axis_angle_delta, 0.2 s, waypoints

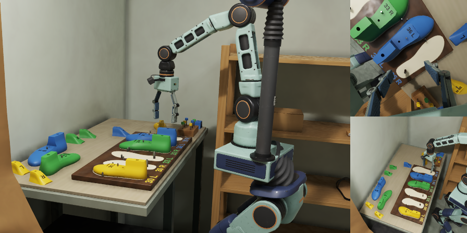R 413 56 134, 1 0 -100, 100 -7 1, 92. Base. Camera -554 1397 507, 55 -81 -22, -82 -57 3

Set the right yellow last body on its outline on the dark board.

position: 3.3 -3.7 -0.5; rotation: -0.01 -0.01 -1.00 13.1
base: 0.0 0.0 0.0
